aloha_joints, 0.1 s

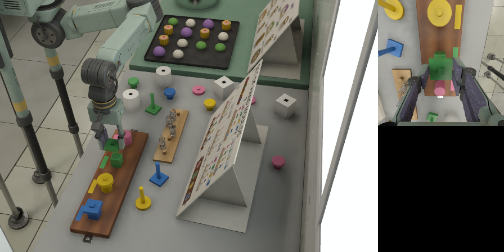R joints -3 108 85 100 72 91 -8, 554 -378 114, 1 -1 -100, -100 0 -1, 40. Torso joints 606. Base. Camera 994 -1256 1081, -17 70 -69, 98 21 -2
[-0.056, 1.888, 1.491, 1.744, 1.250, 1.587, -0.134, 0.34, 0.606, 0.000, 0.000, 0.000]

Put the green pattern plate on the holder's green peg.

[-0.056, 1.889, 1.490, 1.744, 1.247, 1.589, -0.135, 0.27, 0.606, 0.002, -0.001, 0.000]
